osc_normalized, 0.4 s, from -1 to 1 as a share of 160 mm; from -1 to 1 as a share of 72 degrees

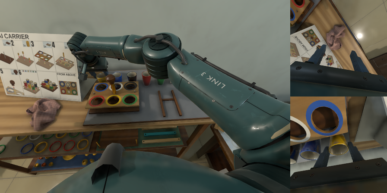R 626 86 878, 41 -7 -91, 19 98 1, 53. L 443 367 1037, 12 -6 -99, -48 87 -11, 70. Base. Head -14 46. Camera 107 -20 1212, 68 -17 -72, -25 -97 0

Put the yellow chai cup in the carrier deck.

[-0.005, -0.001, 0.098, 0.000, 0.000, 0.000, 0.21, 0.000, 0.000, 0.000, 0.000, 0.000, 0.000, -0.28, 0.000, 0.000, 0.000, 0.000, 0.000]
